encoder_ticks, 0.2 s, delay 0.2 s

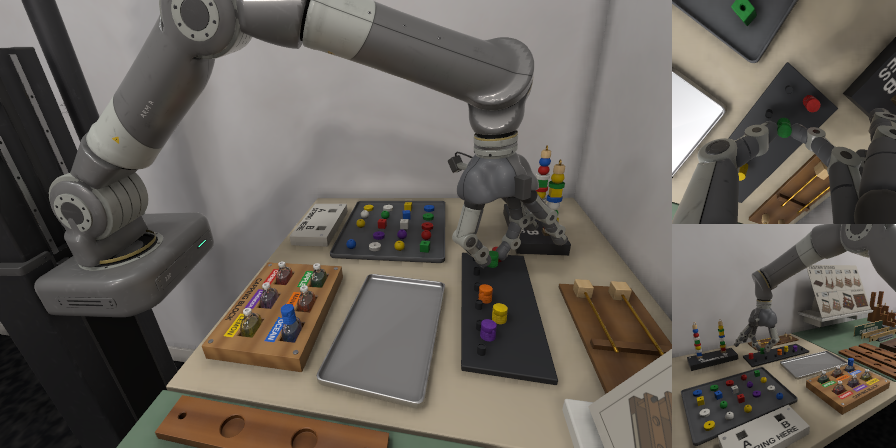R joints 2 43 8 71 -25 74 -44, 743 45 56, 6 3 -100, 87 49 7, 14, tips 0 -19 176, 30 111 168, 0 18 177, -30 111 168. Torso joints 609. Base. Camera 606 -521 391, -20 88 -43, 98 17 -11
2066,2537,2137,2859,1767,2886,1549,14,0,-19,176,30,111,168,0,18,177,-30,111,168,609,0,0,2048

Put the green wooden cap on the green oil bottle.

2178,2382,2241,3093,1774,2823,1189,0,0,-9,172,30,99,175,0,2,171,-30,99,175,609,0,0,2048
